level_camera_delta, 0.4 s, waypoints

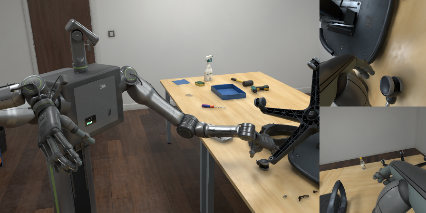R -229 419 843, 71 70 -7, -10 1 -99, 114, tips 18 -13 147, 25 124 148, 5 125 149, -15 125 145, -33 123 122. L 530 880 1648, 3 83 55, -100 3 0, 96, tips 18 1 148, 29 -112 149, 8 -113 149, -12 -48 79, -25 -47 71. Camera 963, -1 33 94, 100 4 0

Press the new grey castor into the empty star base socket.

R500500500500500500500 L508504501497481503499t500500500i500500500m500500500r500500500l500500500
